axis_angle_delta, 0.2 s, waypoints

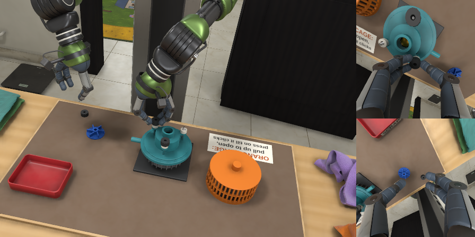R 393 -288 173, -8 -8 -99, -69 -71 12, 40, tips 0 -29 145, 12 28 147, -12 28 147. L 459 -70 131, -2 12 -99, 13 -98 -12, 15, tips 0 17 145, 12 -15 146, -12 -15 146. Base. Camera 1149 -153 740, -74 16 -65, 10 99 12

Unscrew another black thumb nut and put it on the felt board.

right position: 0.0 0.0 0.0; gripper: 4.1; thumb: 0.0 0.0 0.1; index: 0.0 0.0 0.0; middle: 0.0 0.0 0.0
left position: 0.0 0.0 0.1; rotation: -0.05 -0.05 1.00 17.1; gripper: 0.0; thumb: 0.0 -0.9 -0.3; index: 0.0 0.4 -0.2; middle: 0.0 0.4 -0.1
base: 0.0 0.0 0.0
